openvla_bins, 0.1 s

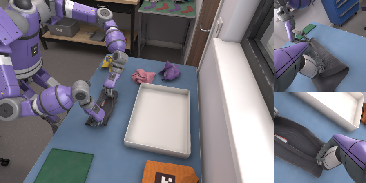R -224 145 898, -41 56 72, 87 47 14, 0, tips 15 48 121, 22 55 126, 4 54 124, -12 49 122. L -165 11 1038, -8 73 68, 40 -60 69, 0, tips 18 -49 120, 23 -59 127, 3 -51 123, -12 -55 119. Base. Camera 762, 3 -72 -69

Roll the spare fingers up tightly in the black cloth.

128 128 128 128 128 128 0 128 128 128 128 128 128 128 128 128 128 128 128 128 128 128 128 128 128 0 128 128 128 128 128 128 128 128 128 128 128 128 128 128 128
